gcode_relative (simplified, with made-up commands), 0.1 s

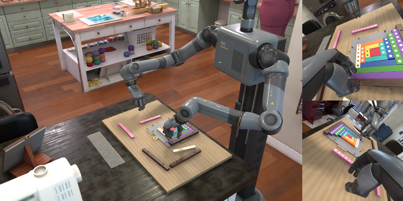R 521 -299 74, 0 4 -100, -1 100 4, 23, tips 16 27 124, 25 67 124, 6 67 124, -13 40 67. L 488 38 71, -15 5 -99, -57 82 13, 24, tips 16 -26 123, 25 -67 125, 6 -67 125, -13 -40 66. Base. Camera 1130 1016 997, -40 -76 -52, -88 48 -2

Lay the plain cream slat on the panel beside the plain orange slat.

T1 G91 G1 X0.0 Y0.0 Z0.0 A0.0 B0.0 C0.0 S22.8
T2 G91 G1 X-1.6 Y6.3 Z0.2 A-0.6 B-0.9 C-3.9 S23.9
